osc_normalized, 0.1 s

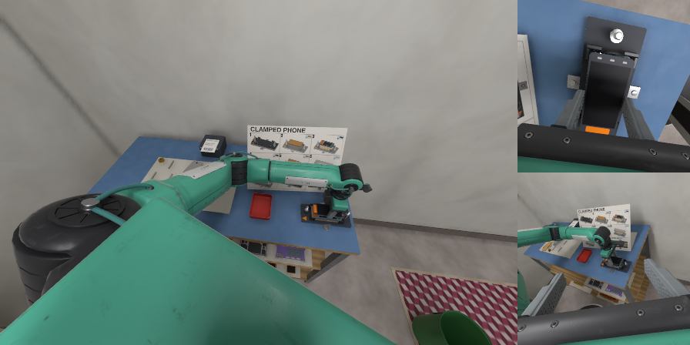R 379 -406 1373, 44 78 -45, 81 -56 -18, 110. L 556 -42 922, 0 -1 -100, -92 -39 0, 53. Base. Head 30 50. Camera 121 36 1560, 55 32 -77, 50 -87 0

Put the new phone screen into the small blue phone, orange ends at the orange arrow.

[0.000, 0.000, 0.000, 0.000, 0.000, 0.000, -1.00, -0.004, 0.004, -0.022, 0.000, 0.000, 0.000, 0.34, 0.000, 0.000, 0.000, 0.000, 0.000]
